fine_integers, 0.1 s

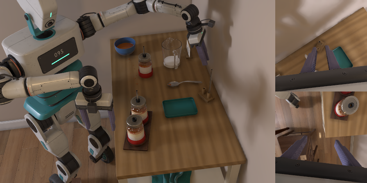R 514 -106 256, 0 0 -100, 82 57 0, 92. L 605 502 258, 31 12 -94, 39 -92 1, 28. Base. Camera 1215 -547 1163, -54 51 -67, 73 67 -8
51429,-10607,25616,-14593,-27812,-50,9225,60485,50226,25760,-29797,-6031,-5119,2846,0,0,0

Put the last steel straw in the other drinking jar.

51407,-10626,25627,-14588,-27806,-51,9225,61104,51048,25857,-29639,-6099,-5177,2846,-4,6,3
